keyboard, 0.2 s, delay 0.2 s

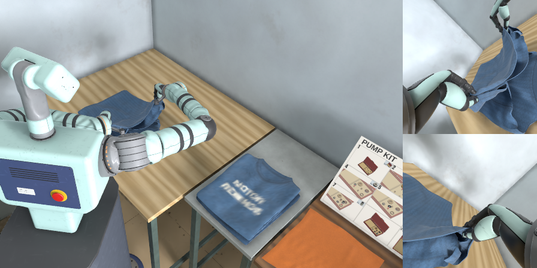R -154 1045 1313, -25 94 25, -40 -33 85, 0, tips 11 35 105, 19 40 105, 3 42 106. L -342 1055 1132, -6 93 36, 16 36 -92, 0, tips 14 -34 103, 18 -46 105, 4 -46 104. Base. Camera 1174, 3 69 72, 100 -5 0

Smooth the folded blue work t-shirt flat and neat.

L> a2 r1 w1
